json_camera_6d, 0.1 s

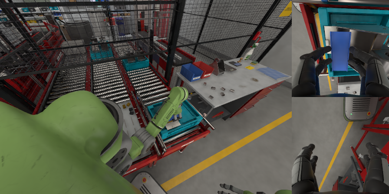R 434 501 452, 0 70 72, -73 -49 47, 126, tips 18 -74 147, 18 74 147, -18 74 147, -18 -74 147. L 204 136 729, 10 60 79, -37 -71 59, 44, tips 19 29 146, 18 -31 146, -18 -31 146, -18 30 146. Base. Head 43 46. Camera 844, 0 -70 -72
{"right": {"position": [0.434, 0.501, 0.452], "rotation": [-0.682, 0.524, -0.510, -0.731, -0.489, 0.475], "gripper": 0.126, "thumb": [0.018, -0.074, 0.147], "index": [0.018, 0.074, 0.147], "middle": [-0.018, 0.074, 0.147], "ring": [-0.018, -0.074, 0.147]}, "left": {"position": [0.204, 0.136, 0.729], "rotation": [-0.924, 0.352, -0.152, -0.370, -0.715, 0.593], "gripper": 0.044, "thumb": [0.019, 0.029, 0.146], "index": [0.018, -0.031, 0.146], "middle": [-0.018, -0.031, 0.146], "ring": [-0.018, 0.030, 0.146]}, "base": [0.000, 0.000, 0.000], "head": [0.750, 0.799]}

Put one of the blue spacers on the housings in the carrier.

{"right": {"position": [0.434, 0.501, 0.452], "rotation": [-0.682, 0.524, -0.510, -0.731, -0.489, 0.476], "gripper": 0.126, "thumb": [0.018, -0.074, 0.147], "index": [0.018, 0.074, 0.147], "middle": [-0.018, 0.074, 0.147], "ring": [-0.018, -0.074, 0.147]}, "left": {"position": [0.202, 0.139, 0.738], "rotation": [-0.927, 0.346, -0.144, -0.362, -0.722, 0.590], "gripper": 0.029, "thumb": [0.019, 0.021, 0.145], "index": [0.018, -0.018, 0.144], "middle": [-0.018, -0.017, 0.144], "ring": [-0.018, 0.017, 0.143]}, "base": [0.000, 0.000, 0.000], "head": [0.750, 0.799]}
